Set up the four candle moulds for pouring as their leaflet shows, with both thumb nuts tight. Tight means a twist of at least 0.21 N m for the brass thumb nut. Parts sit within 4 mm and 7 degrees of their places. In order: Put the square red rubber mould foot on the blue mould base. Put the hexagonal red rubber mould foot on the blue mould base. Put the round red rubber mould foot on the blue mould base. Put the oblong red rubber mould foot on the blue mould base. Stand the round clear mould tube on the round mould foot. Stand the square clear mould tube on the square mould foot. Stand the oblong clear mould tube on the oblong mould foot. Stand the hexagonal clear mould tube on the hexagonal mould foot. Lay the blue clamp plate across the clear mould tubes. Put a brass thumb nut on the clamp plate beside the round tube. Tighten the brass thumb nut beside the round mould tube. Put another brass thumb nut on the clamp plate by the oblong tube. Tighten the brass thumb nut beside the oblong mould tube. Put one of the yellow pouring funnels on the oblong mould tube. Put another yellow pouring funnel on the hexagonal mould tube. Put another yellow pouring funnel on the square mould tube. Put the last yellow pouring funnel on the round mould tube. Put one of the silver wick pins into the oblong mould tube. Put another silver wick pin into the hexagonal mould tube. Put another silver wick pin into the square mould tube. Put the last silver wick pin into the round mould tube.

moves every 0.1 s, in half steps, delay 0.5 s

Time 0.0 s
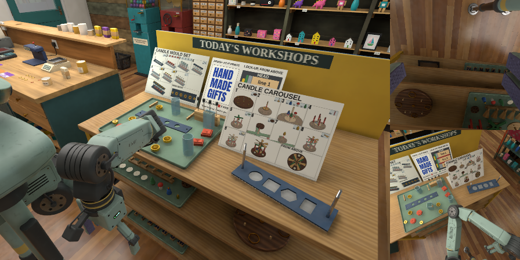C534 R452630325500600500411500545120e460604408

hold
R500494500
R500482500e500482500
R500466500e500466500
R500452500e500454500
R500448500e498452499
R500452500e498454499
R500458500e500458500
R500458500e500458500
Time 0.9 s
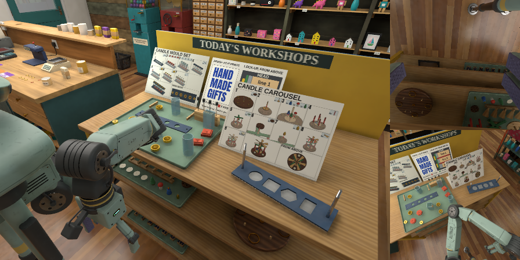C534 R452626325500600500411500545120e460600408

R500462500e500460500
R500472500e502466501
R500486500e503480502
hold
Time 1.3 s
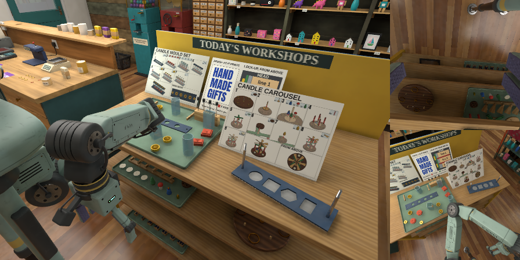C534 R452615325500600500411500545120e459591408

hold
hold
hold
hold
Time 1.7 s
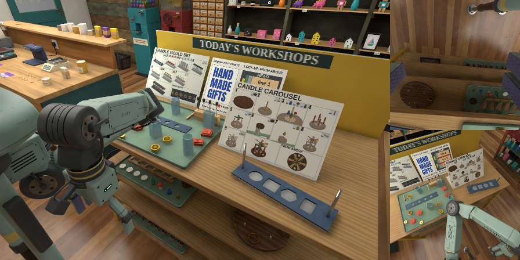C534 R452609325500600500411500545120e460584408

B502496500
B507490500
B512483500
B517477499
B521471499
